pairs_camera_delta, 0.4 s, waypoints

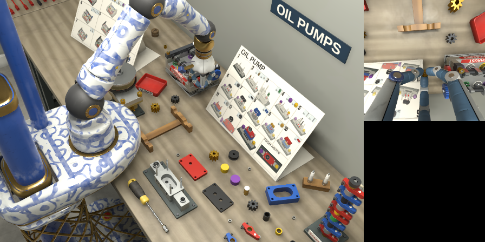R 76 -137 1593, -1 67 74, 1 -74 67, 7, tips 0 -11 146, 10 6 146, -11 6 146. Base. Camera 1236, 1 -67 -74

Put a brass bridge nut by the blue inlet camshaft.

position x=+13 y=-75 z=+34 rotation rx=+0.1 ry=-29.3 rz=-32.1 grip=-7 thumb thumb_x=+0 thumb_y=+12 thumb_z=-7 index index_x=-15 index_y=-8 index_z=-10 middle middle_x=+15 middle_y=-8 middle_z=-10 | base forward=+0 left=+0 turn_left=+0.0
